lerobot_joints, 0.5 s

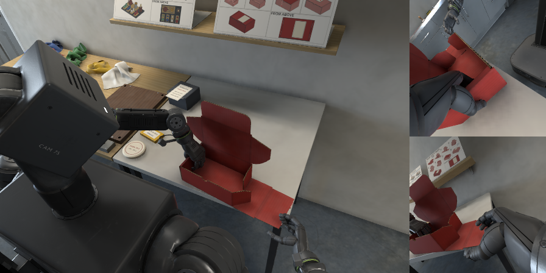R joints -34 35 12 109 122 -33 -18, 373 -261 54, 26 91 -33, 97 -25 7, 50, tips 12 8 105, 17 72 105, 3 70 105, -10 71 102, -22 68 93. L joints 68 34 -91 84 94 -59 -56, 496 97 24, 4 20 -98, 15 97 20, 4, tips 14 -31 104, 21 -47 104, 4 -47 104, -11 -46 102, -23 -46 92. Torso joints 716. Base. Camera -62 -314 817, 62 38 -69, 46 -89 -8
{"right_j1.pos": -34.5, "right_j2.pos": 35.3, "right_j3.pos": 11.8, "right_j4.pos": 109.5, "right_j5.pos": 121.5, "right_j6.pos": -33.3, "right_j7.pos": -17.5, "right_grip.pos": 62, "right_thumb_x.pos": 12.5, "right_thumb_y.pos": 8.4, "right_thumb_z.pos": 104.5, "right_index_x.pos": 17.5, "right_index_y.pos": 72.3, "right_index_z.pos": 105.4, "right_middle_x.pos": 3.1, "right_middle_y.pos": 70.4, "right_middle_z.pos": 105.3, "right_ring_x.pos": -10.3, "right_ring_y.pos": 71.1, "right_ring_z.pos": 102.3, "right_little_x.pos": -22.3, "right_little_y.pos": 68.4, "right_little_z.pos": 93.4, "left_j1.pos": 68.4, "left_j2.pos": 33.9, "left_j3.pos": -90.5, "left_j4.pos": 83.5, "left_j5.pos": 94.3, "left_j6.pos": -59.4, "left_j7.pos": -55.6, "left_grip.pos": 5, "left_thumb_x.pos": 14.3, "left_thumb_y.pos": -30.6, "left_thumb_z.pos": 103.5, "left_index_x.pos": 20.8, "left_index_y.pos": -46.8, "left_index_z.pos": 103.8, "left_middle_x.pos": 3.7, "left_middle_y.pos": -47.1, "left_middle_z.pos": 103.6, "left_ring_x.pos": -10.6, "left_ring_y.pos": -46.5, "left_ring_z.pos": 101.6, "left_little_x.pos": -22.6, "left_little_y.pos": -46.1, "left_little_z.pos": 91.6, "t1.pos": 716.2, "forward.pos": 0.0, "left.pos": 0.0, "turn_left.pos": 0.0}

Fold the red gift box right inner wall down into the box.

{"right_j1.pos": -32.8, "right_j2.pos": 22.0, "right_j3.pos": 10.0, "right_j4.pos": 102.2, "right_j5.pos": 119.6, "right_j6.pos": -29.3, "right_j7.pos": -29.1, "right_grip.pos": 57, "right_thumb_x.pos": 12.9, "right_thumb_y.pos": 9.3, "right_thumb_z.pos": 104.2, "right_index_x.pos": 17.6, "right_index_y.pos": 69.2, "right_index_z.pos": 105.4, "right_middle_x.pos": 3.2, "right_middle_y.pos": 68.8, "right_middle_z.pos": 105.7, "right_ring_x.pos": -10.3, "right_ring_y.pos": 69.8, "right_ring_z.pos": 102.3, "right_little_x.pos": -23.1, "right_little_y.pos": 71.7, "right_little_z.pos": 91.4, "left_j1.pos": 68.3, "left_j2.pos": 33.2, "left_j3.pos": -91.1, "left_j4.pos": 82.4, "left_j5.pos": 93.7, "left_j6.pos": -59.7, "left_j7.pos": -55.5, "left_grip.pos": 0, "left_thumb_x.pos": 16.6, "left_thumb_y.pos": -60.1, "left_thumb_z.pos": 88.0, "left_index_x.pos": 17.0, "left_index_y.pos": -33.5, "left_index_z.pos": 97.8, "left_middle_x.pos": 3.5, "left_middle_y.pos": -42.1, "left_middle_z.pos": 101.5, "left_ring_x.pos": -10.5, "left_ring_y.pos": -43.2, "left_ring_z.pos": 100.6, "left_little_x.pos": -22.5, "left_little_y.pos": -45.7, "left_little_z.pos": 91.0, "t1.pos": 715.4, "forward.pos": 0.0, "left.pos": 0.0, "turn_left.pos": 0.0}
